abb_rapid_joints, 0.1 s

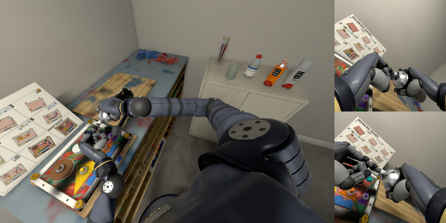R joints 43 42 -54 125 19 -59 44, 536 -65 1074, 42 20 -89, 77 43 46, 32, tips 10 23 122, 19 75 124, 4 65 124, -12 71 121, -28 102 103. L joints 3 11 -50 115 99 48 -21, 492 -15 1098, 76 -65 9, -61 -75 -25, 0, tips 21 -44 81, 17 -47 124, 6 -43 75, -10 -40 66, -22 -39 60. Torso joints 789. Base. Head -40 49. Camera 110 -51 1498, 50 -42 -75, -64 -77 0
T_ROB_R: MoveAbsJ [43.0,41.6,-54.5,125.3,19.0,-58.9,44.2], vmax, fine, tool0;
T_ROB_R: g_MoveTo 31.9;
T_ROB_R: Set_thumb [10.2,23.3,122.0];
T_ROB_R: Set_index [19.5,75.0,124.3];
T_ROB_R: Set_middle [3.6,65.4,124.1];
T_ROB_R: Set_ring [-12.2,70.6,121.2];
T_ROB_R: Set_little [-28.0,102.5,103.2];
T_ROB_L: MoveAbsJ [3.3,11.2,-49.9,114.5,98.8,48.0,-20.8], vmax, fine, tool0;
T_ROB_L: g_MoveTo 0.0;
T_ROB_L: Set_thumb [21.0,-43.9,80.5];
T_ROB_L: Set_index [17.3,-47.4,124.4];
T_ROB_L: Set_middle [6.1,-43.5,74.5];
T_ROB_L: Set_ring [-9.9,-40.2,66.0];
T_ROB_L: Set_little [-22.5,-39.0,59.6];
Set_torso [789.4];
Set_base [0.0,0.0,0.0];
Set_head [-40.1,49.0];

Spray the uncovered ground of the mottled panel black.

T_ROB_R: MoveAbsJ [43.0,37.9,-56.0,127.1,15.8,-63.0,44.8], vmax, fine, tool0;
T_ROB_R: g_MoveTo 16.6;
T_ROB_R: Set_thumb [16.7,48.5,115.9];
T_ROB_R: Set_index [20.6,59.8,122.0];
T_ROB_R: Set_middle [4.2,61.3,122.1];
T_ROB_R: Set_ring [-12.0,67.2,120.4];
T_ROB_R: Set_little [-27.9,102.5,103.1];
T_ROB_L: MoveAbsJ [2.0,13.4,-49.4,116.7,99.4,47.4,-20.8], vmax, fine, tool0;
T_ROB_L: Set_thumb [21.6,-44.1,80.7];
T_ROB_L: Set_index [16.2,-47.6,124.4];
T_ROB_L: Set_middle [6.1,-43.7,74.5];
T_ROB_L: Set_ring [-9.9,-40.2,65.9];
T_ROB_L: Set_little [-22.4,-38.7,59.8];
Set_head [-40.2,49.0];
